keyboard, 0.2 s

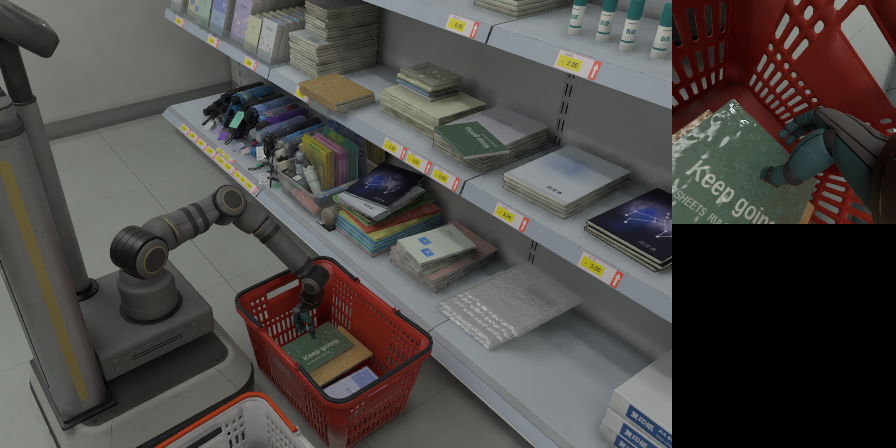R -86 1269 1311, 22 93 -28, -58 36 73, 46, tips 13 11 105, 18 68 105, 3 69 105. Base. Camera 1378, 0 56 83, 100 0 0

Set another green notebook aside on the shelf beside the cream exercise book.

> d2 f9 s2 k5 l4 x6 thumb 0 5 0 index 0 -3 0 middle 0 -1 0
